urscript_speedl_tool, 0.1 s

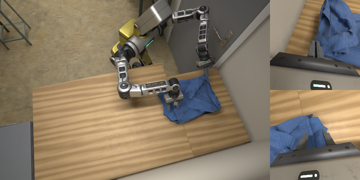R 285 1109 328, 15 91 -40, -97 6 -25, 51. L 553 1104 573, 35 68 -64, -93 19 -31, 3. Base. Camera 1223, 2 93 38, 100 -3 0

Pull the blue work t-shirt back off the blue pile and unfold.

speedl(in_tool([-0.117, -0.057, 0.020, -0.09, -0.11, 0.07]), a=5) # right
rq_move(138) # right
speedl(in_tool([0.000, 0.000, 0.000, 0.00, 0.00, 0.00]), a=5) # left
rq_move(250) # left
set_base([0.000, 0.000, 0.00])
